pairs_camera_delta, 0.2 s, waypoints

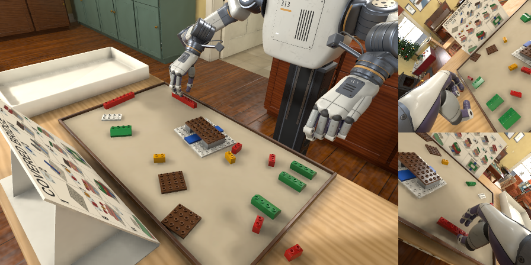R -57 -155 1003, -3 81 59, -72 39 -57, 26, tips 15 26 124, 24 67 126, 6 68 125, -10 40 66, -22 39 60. L 257 11 572, -3 81 59, 83 -30 46, 15, tips 17 -26 106, 17 -68 108, 6 -43 74, -10 -40 66, -22 -39 59. Base. Camera 519, 3 -81 -59

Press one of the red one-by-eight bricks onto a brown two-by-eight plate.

R: position x=+0 y=+0 z=+0 thumb thumb_x=+0 thumb_y=+0 thumb_z=+0 index index_x=-1 index_y=+0 index_z=-1 middle middle_x=+0 middle_y=+0 middle_z=+0 ring ring_x=+0 ring_y=+0 ring_z=+0 little little_x=+0 little_y=+0 little_z=+0 | L: position x=+0 y=+0 z=+0 rotation rx=+0.0 ry=-0.1 rz=-0.1 grip=+1 thumb thumb_x=+0 thumb_y=+0 thumb_z=+0 index index_x=+0 index_y=+0 index_z=+0 middle middle_x=+0 middle_y=+0 middle_z=+0 ring ring_x=+0 ring_y=-1 ring_z=+0 little little_x=+0 little_y=+0 little_z=+0
